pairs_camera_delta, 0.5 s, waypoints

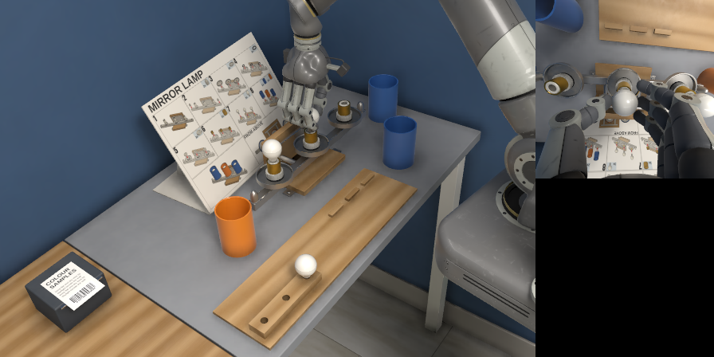R 101 -154 1424, 7 80 60, -61 51 -61, 41, tips 0 -33 177, 30 28 178, 0 31 179, -30 28 178. Base. Camera 948, -9 -78 -62

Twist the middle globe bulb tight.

position x=+0 y=+0 z=+0 rotation rx=+4.2 ry=+36.5 rz=+28.9 grip=-17 thumb thumb_x=+0 thumb_y=+13 thumb_z=-3 index index_x=+0 index_y=-4 index_z=-1 middle middle_x=+0 middle_y=-8 middle_z=-2 ring ring_x=+0 ring_y=-5 ring_z=-1 | base forward=+0 left=+0 turn_left=+0.0
